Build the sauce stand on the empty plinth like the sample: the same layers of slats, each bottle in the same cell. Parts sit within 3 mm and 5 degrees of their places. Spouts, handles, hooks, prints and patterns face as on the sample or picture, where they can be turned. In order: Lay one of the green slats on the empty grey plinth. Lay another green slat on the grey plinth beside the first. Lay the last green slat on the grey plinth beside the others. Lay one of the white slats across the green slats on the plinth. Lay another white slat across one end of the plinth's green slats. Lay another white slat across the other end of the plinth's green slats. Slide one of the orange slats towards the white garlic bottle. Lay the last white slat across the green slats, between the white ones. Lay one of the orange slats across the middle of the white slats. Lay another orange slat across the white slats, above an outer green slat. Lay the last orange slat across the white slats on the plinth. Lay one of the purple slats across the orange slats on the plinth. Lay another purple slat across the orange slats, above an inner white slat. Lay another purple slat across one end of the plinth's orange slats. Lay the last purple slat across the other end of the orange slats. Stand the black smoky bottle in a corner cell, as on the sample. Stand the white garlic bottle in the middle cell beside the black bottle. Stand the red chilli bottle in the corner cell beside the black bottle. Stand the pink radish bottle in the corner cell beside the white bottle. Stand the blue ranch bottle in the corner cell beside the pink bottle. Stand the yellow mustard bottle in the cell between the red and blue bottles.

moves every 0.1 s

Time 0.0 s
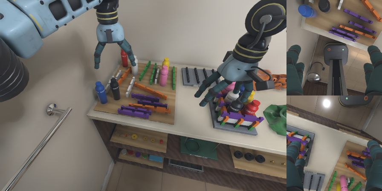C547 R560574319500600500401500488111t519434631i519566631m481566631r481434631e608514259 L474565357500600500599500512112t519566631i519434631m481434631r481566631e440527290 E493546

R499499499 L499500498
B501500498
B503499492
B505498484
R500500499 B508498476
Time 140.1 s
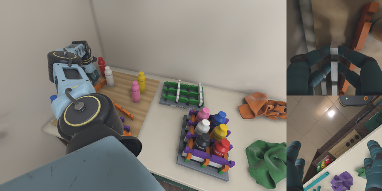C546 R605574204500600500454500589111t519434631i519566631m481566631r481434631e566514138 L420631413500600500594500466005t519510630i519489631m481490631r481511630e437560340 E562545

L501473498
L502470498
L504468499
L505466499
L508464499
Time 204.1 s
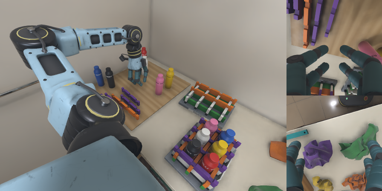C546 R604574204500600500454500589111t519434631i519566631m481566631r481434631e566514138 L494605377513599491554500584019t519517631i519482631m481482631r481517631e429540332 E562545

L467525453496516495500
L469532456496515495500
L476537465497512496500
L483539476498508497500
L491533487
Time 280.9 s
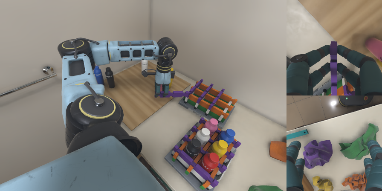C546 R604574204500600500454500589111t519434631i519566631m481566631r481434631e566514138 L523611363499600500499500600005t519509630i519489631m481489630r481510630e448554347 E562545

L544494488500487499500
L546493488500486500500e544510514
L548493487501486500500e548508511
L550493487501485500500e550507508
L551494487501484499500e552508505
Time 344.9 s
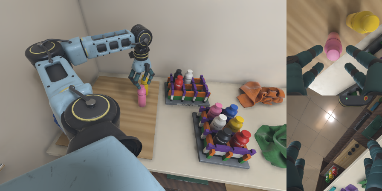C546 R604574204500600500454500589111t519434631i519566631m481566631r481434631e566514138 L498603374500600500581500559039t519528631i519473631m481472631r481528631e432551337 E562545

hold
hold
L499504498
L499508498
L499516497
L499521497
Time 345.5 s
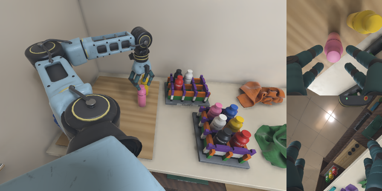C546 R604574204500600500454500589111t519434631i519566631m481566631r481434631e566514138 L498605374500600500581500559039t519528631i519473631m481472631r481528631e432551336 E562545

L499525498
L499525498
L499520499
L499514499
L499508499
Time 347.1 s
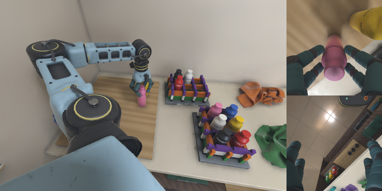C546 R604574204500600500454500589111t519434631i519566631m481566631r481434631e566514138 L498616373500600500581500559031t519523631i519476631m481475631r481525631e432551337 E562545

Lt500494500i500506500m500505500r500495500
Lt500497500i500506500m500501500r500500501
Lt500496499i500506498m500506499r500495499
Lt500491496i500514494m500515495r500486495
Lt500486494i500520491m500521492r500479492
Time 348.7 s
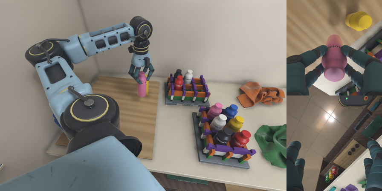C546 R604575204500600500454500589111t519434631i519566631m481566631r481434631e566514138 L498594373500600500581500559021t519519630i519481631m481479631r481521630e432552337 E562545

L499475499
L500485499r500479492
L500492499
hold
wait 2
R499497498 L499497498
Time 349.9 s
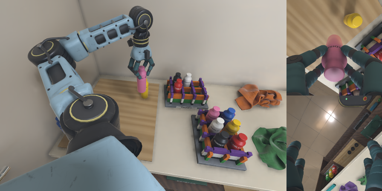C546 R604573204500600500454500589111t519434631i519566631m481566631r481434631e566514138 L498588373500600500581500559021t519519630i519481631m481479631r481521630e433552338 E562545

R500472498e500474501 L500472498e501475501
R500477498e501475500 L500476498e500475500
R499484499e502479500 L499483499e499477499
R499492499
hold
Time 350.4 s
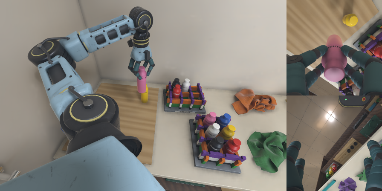C546 R604574204500600500454500589111t519434631i519566631m481566631r481434631e566514138 L498589373500600500581500559021t519519630i519481631m481479631r481521630e433552338 E562545

hold
hold
B502498501
B507493505
B515485511
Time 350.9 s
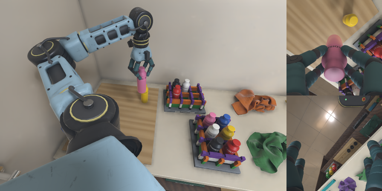C546 R605574204500600500454500589111t519434631i519566631m481566631r481434631e567514137 L499590373500600500581500559021t519519630i519481631m481479631r481521630e434552337 E562545

L503498497 B524477517
B532471522
B537466526
B542461530
B546458532
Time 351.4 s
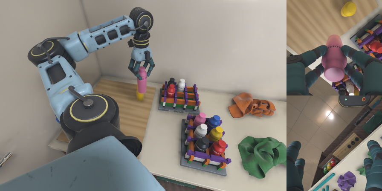C546 R605574204500600500454500589111t519434631i519566631m481566631r481434631e566514138 L499589373500600500581500559021t519519630i519481631m481479631r481521630e433552338 E562545

B548456533
B548456534
B547456534
B545459531
B541462528
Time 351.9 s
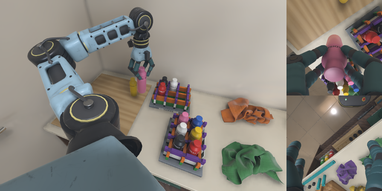C546 R604575204500600500454500589111t519434631i519566631m481566631r481434631e566514138 L498589374500600500581500559021t519519630i519481631m481479631r481521630e432552338 E562545

B535467525
B529473521
L496499500 B522479516
B514486510
B506494504
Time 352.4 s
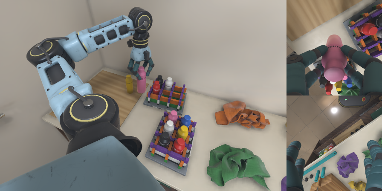C546 R604575204500600500454500589111t519434631i519566631m481566631r481434631e564514138 L497589373500600500581500559021t519519630i519481631m481479631r481521630e431552337 E562545

hold
hold
hold
Lt500487495i501521491m501522491r501478491
hold
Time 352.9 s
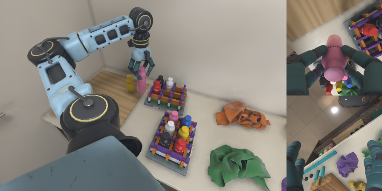C546 R605574204500600500454500589111t519434631i519566631m481566631r481434631e567514138 L499589373500600500581500559021t519519630i519481631m481479631r481521630e434552337 E562545

hold
hold
hold
hold
hold
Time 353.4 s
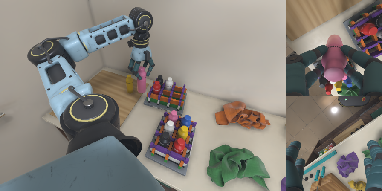C546 R604574204500600500454500589111t519434631i519566631m481566631r481434631e566514138 L498589373500600500581500559021t519518630i519481631m481479631r481521630e433552337 E562545

hold
L506498501
L513498505500499500500
L525498511500498500500t499488496i501521491m501522491r501479491
L535497516500497500500
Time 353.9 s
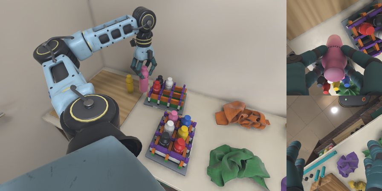C546 R604574204500600500454500589111t519434631i519566631m481566631r481434631e566514138 L502589375500600500580500559021t519518630i519481631m481479631r481521630e437552340 E562545

L542497519500496500500
L545497520501496500500
L545497520501496500500
L544496519501497499500
L542496518501497499500
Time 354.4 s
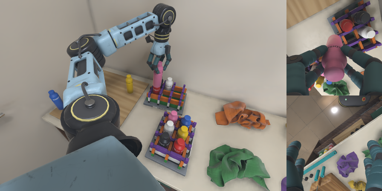C546 R604574204500600500454500589111t519434631i519566631m481566631r481434631e566514137 L520588384499600499577501564021t519519630i519481631m481479631r481521630e456554350 E562545

L540496517501497499500
L538497516501497499500
L535497516501497500500
L533497515501497500500
L531498514
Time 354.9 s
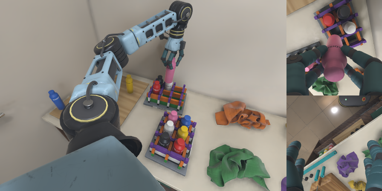C546 R604574204500600500454500589111t519434631i519566631m481566631r481434631e566514137 L537588392500600499574501567021t519519630i519481631m481479631r481521630e475555352 E562545

L529500512501498500500i501521492m501522491r501479492
L527502512502498499500i501521492m501522491r501479492
L526505511502498499500i501521491m501522490r501479491
L525510511501498500500i501521491m501522490r501479491
L524518511501498500500i501521491m501522491r501479491
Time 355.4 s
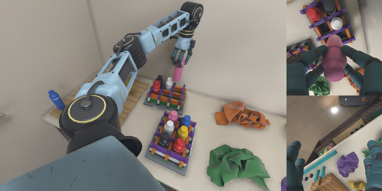C546 R604574204500600500454500589111t519434631i519566631m481566631r481434631e565514137 L549590397500600499572501569021t519519630i519481631m481479630r481521630e491554351 E562545

L522526510501498500500i501521491m501522491r501478491
L516534508i501521491m501522491r501478491
L511538505i501521491m501522491r501478491
L505533502501499499500i501521491m501522491r501478491
L501524500i501521491m501522491r501478491
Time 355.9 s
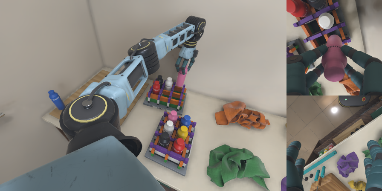C546 R604574204500600500454500589111t519434631i519566631m481566631r481434631e565514137 L556604401500600500571501571021t519519630i519481631m481479630r481521630e500557348 E562545

L499512499i501521491m501522491r501478491
Li501521491m501522491r501478491
L499500498i501521491m501522491r501478491
Li501521491m501522491r501478491
Li501521491m501522491r501478491
Li501521491m501522491r501478491
Li501521491m501522491r501478491
Li501521491m501522491r501478491
L498498498i501521491m501522491r501478491
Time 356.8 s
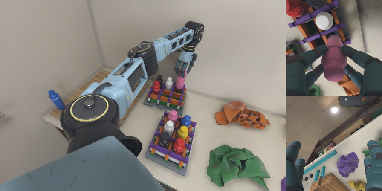C546 R604574204500600500454500589111t519434631i519566631m481566631r481434631e565514137 L556607401500600500571500571021t519519630i519481631m481479630r481521630e500559348 E562545

Li501521491m501522491r501478491
Li501521491m501522491r501478491
Li502521491m501522491r501478491
Li502521491m502522491r502478491
Li502521491m502522491r502478491
Li502521491m502522491r502478491
L498500498500501500500i502521491m502522491r502478491
L497504499500502500500i502521491m502522491r502478491
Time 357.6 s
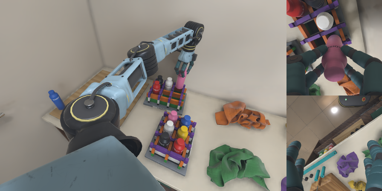C546 R604574204500600500454500589111t519434631i519566631m481566631r481434631e565514137 L556608401500600500571500570021t519519630i519481631m481479630r481521630e500559348 E562545

L496508500500502500500i502521491m502522491r502478491
L496513500500502500500i502521491m502522491r502478491
L497519499i502521491m502522491r502478491
L498526499i502521491m502522491r502478491
L499532498i502521491m502522491r502478491
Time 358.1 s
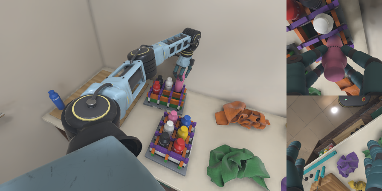C546 R604574204500600500454500589111t519434631i519566631m481566631r481434631e565514137 L555616401500600500572500569021t519519630i519481631m481479630r481521630e499561348 E562545

L499536498i502521491m502522491r502478491
L499534498i502521491m502522491r502478491
L499529498i502521491m502522491r502478491
L499522498i502521491m502522491r502478491
L499515498i502521491m502522491r502478491
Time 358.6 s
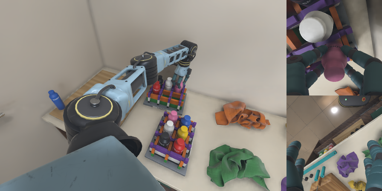C546 R604574204500600500454500589111t519434631i519566631m481566631r481434631e565514137 L555629401500600500572500569021t519519630i519481631m481479630r481521630e501567347 E562545

L499508498i502521491m502522491r502478491
L499503498i502521491m502522491r502478491
Li502521491m502522491r502478491
Li502521491m502522491r502478491
Li502521491m502522491r502478491
L499500499i502521491m502522491r502478491
Li502521491m502522491r502478491
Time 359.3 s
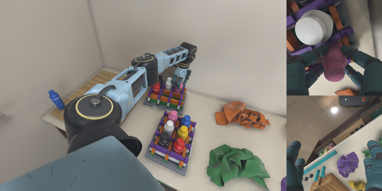C546 R604574204500600500454500589111t519434631i519566631m481566631r481434631e565514137 L555631401500600500572500569021t519519630i519482631m481479630r481521630e501568346 E562545

Li502521491m502522491r502478491
Lt499491497i501516494m501517494r501483494
Lt500497499i501505498m501506498r501494498
Lt500501500i500499500m500499500r500501500
Lt500503500i500497500m500497500r500503500
Lt500505500i500495500m500495500r500504500
Lt500508500i500491500m500493500r500507500
Lt500507500i500492500r500508500
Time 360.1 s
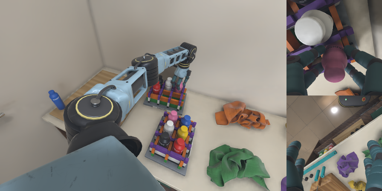C546 R604574204500600500454500589111t519434631i519566631m481566631r481434631e565514137 L555631401500600500572500569033t519525630i519476631m481474630r481527630e501568346 E562545

Li500495500m500498500r500503500
Lt500501501r500500501
L499493498
L499485498
L498469499m500500501r500499500
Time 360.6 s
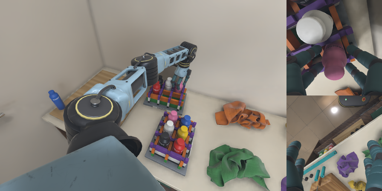C546 R604574204500600500454500589111t519434631i519566631m481566631r481434631e565514137 L555629401500600500572500569042t519529631i519471631m481471630r481529631e501567347 E562545

L496455498500499500500
L492443498500497500500
L488438497499495500500
L481443496499493500500
L474453496499490499500
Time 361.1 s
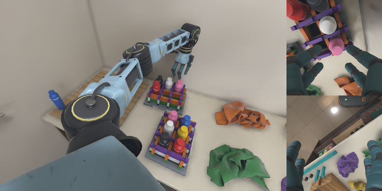C546 R604574204500600500454500589111t519434631i519566631m481566631r481434631e565514137 L552607401500600500569500572041t519529631i519471631m481471631r481529631e494559350 E562545

L468470495500487499500
L465484495500485499500
L462495495499484499500
L460499495499483499500
L457501494499482499500
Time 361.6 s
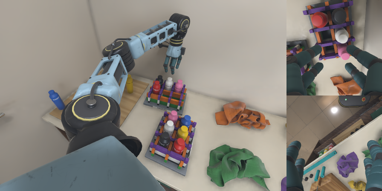C546 R604574204500600500454500589111t519434631i519566631m481566631r481434631e566514137 L538600399502600500552499585041t519529631i519471631m481471631r481529631e477558353 E562545

L454502493500481499500
L451502493500480499500
L449502493500479499500
L448503493500478499500
L447503493500477499500
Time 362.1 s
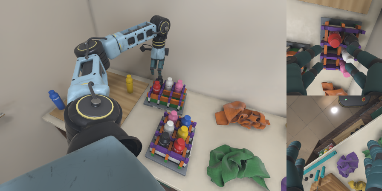C546 R604574204500600500454500589111t519434631i519566631m481566631r481434631e566514137 L518601397504600502525497597041t519529631i519471631m481471631r481529631e455556350 E562545

L446503493500476498500
L445503493500476498500e456487478
L444503493500476498500e458490475
L444503492500476499500e461491473
L444503492500476499500
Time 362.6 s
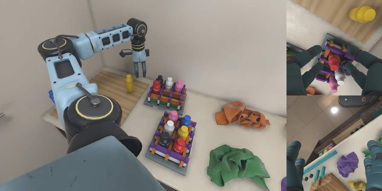C546 R604574204500600500454500589111t519434631i519566631m481566631r481434631e566514138 L495602395506600505490496599041t519529631i519471631m481471631r481529631e436550340 E562545

L444503492500476499500
L444503493501476499500
L445503492501476499500
L445503492501476500500
L444503492501476500500
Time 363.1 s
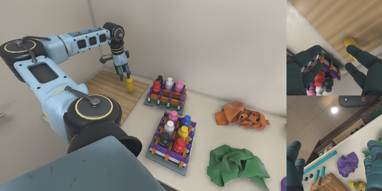C546 R605575204500600500454500589111t519434631i519566631m481566631r481434631e566514138 L471605393505600508455495589041t519529631i519471631m481471631r481529631e423546327 E562545

L444503493501476500500e481495471
L444504492501476500500e483498472
L445504493502476500500e485499473
L445504492502476500500e487498474
L445504493502476500500e489498476
